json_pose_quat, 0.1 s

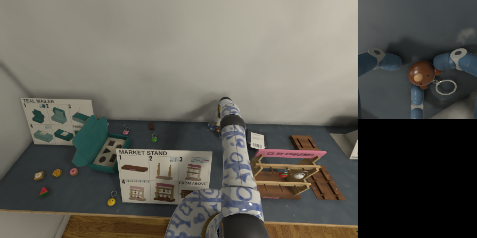R 668 -94 761, -7 -1 -100, 99 14 -7, 45, tips 0 -30 132, 27 15 133, -27 16 133. Base. Head 2 48. Camera 19 154 1608, 67 2 -74, 4 -100 0
{"arm": {"position": [0.668, -0.094, 0.761], "rotation": [0.026, -0.655, -0.755, 0.027], "gripper": 0.045, "thumb": [0.000, -0.030, 0.132], "index": [0.027, 0.015, 0.133], "middle": [-0.027, 0.016, 0.133]}, "base": [0.000, 0.000, 0.000], "head": [0.035, 0.839]}

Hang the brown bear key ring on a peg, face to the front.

{"arm": {"position": [0.666, -0.095, 0.760], "rotation": [0.030, -0.669, -0.742, 0.029], "gripper": 0.038, "thumb": [0.000, -0.027, 0.132], "index": [0.025, 0.015, 0.133], "middle": [-0.025, 0.014, 0.133]}}
